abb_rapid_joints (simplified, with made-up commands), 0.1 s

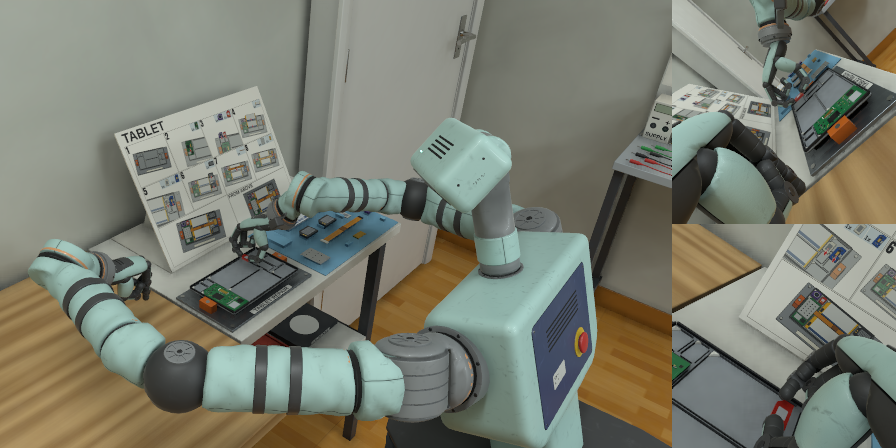R joints 93 38 -53 96 77 -95 106, 641 16 34, -1 30 -95, 100 0 -1, 9, tips 14 24 91, 15 53 92, 5 38 52. L joints 93 68 -61 59 -65 93 74, 659 257 70, 3 -32 -95, -8 94 -32, 0, tips 18 -37 67, 15 -39 104, 5 -37 62. Torso joints 82. Base. Camera -104 866 814, 46 -73 -52, -81 -58 10
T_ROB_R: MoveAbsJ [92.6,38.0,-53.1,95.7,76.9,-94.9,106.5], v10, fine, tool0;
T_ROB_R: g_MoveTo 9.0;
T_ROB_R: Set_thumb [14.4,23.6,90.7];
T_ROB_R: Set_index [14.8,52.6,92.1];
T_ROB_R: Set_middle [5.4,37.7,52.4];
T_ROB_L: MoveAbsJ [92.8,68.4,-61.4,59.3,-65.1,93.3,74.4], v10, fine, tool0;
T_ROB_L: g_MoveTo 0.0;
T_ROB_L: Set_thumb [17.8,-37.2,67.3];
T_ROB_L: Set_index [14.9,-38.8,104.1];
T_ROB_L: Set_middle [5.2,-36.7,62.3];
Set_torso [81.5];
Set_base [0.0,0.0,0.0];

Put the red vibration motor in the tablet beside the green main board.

T_ROB_R: MoveAbsJ [95.3,30.7,-54.5,87.7,73.8,-93.4,106.2], v400, fine, tool0;
T_ROB_R: g_MoveTo 0.0;
T_ROB_R: Set_thumb [14.3,27.2,88.7];
T_ROB_R: Set_index [15.8,46.6,89.5];
T_ROB_R: Set_middle [5.4,37.7,52.3];
T_ROB_L: Set_thumb [17.8,-37.3,67.4];
T_ROB_L: Set_index [14.9,-39.7,104.4];
T_ROB_L: Set_middle [5.1,-36.1,62.5];
Set_base [0.0,0.1,0.0];
